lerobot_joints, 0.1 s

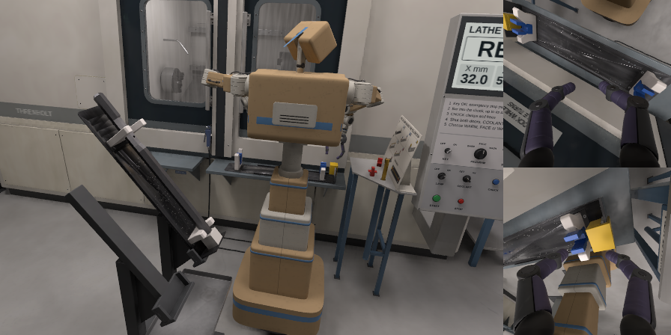R joints 81 25 -113 68 -55 13 -113, 434 -226 826, -6 22 -97, -38 -91 -18, 58, tips 0 -38 146, 0 37 146. L joints 91 52 -109 116 -49 -8 82, 382 226 926, 19 -35 -92, -36 84 -40, 36, tips 0 27 146, 0 -26 147. Torso joints 565. Base. Camera -1495 -82 1525, 90 17 -40, 20 -98 4
{"right_j1.pos": 80.6, "right_j2.pos": 25.5, "right_j3.pos": -112.9, "right_j4.pos": 67.8, "right_j5.pos": -54.8, "right_j6.pos": 12.6, "right_j7.pos": -112.6, "right_grip.pos": 46, "right_thumb_x.pos": 0.0, "right_thumb_y.pos": -37.7, "right_thumb_z.pos": 145.6, "right_index_x.pos": 0.0, "right_index_y.pos": 37.2, "right_index_z.pos": 146.3, "left_j1.pos": 90.7, "left_j2.pos": 52.3, "left_j3.pos": -109.1, "left_j4.pos": 115.6, "left_j5.pos": -49.0, "left_j6.pos": -7.7, "left_j7.pos": 82.5, "left_grip.pos": 29, "left_thumb_x.pos": 0.0, "left_thumb_y.pos": 26.5, "left_thumb_z.pos": 146.5, "left_index_x.pos": 0.0, "left_index_y.pos": -26.3, "left_index_z.pos": 146.8, "t1.pos": 565.5, "forward.pos": 0.0, "left.pos": 0.0, "turn_left.pos": 0.0}

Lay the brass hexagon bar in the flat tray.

{"right_j1.pos": 75.5, "right_j2.pos": 33.5, "right_j3.pos": -103.0, "right_j4.pos": 73.1, "right_j5.pos": -52.2, "right_j6.pos": 9.8, "right_j7.pos": -103.3, "right_grip.pos": 47, "right_thumb_x.pos": 0.0, "right_thumb_y.pos": -37.7, "right_thumb_z.pos": 145.6, "right_index_x.pos": 0.0, "right_index_y.pos": 37.5, "right_index_z.pos": 146.4, "left_j1.pos": 88.5, "left_j2.pos": 50.8, "left_j3.pos": -106.1, "left_j4.pos": 110.0, "left_j5.pos": -46.0, "left_j6.pos": -0.1, "left_j7.pos": 88.6, "left_grip.pos": 29, "left_thumb_x.pos": 0.0, "left_thumb_y.pos": 26.5, "left_thumb_z.pos": 146.5, "left_index_x.pos": 0.0, "left_index_y.pos": -26.2, "left_index_z.pos": 146.8, "t1.pos": 566.4, "forward.pos": 0.0, "left.pos": 0.0, "turn_left.pos": 0.0}
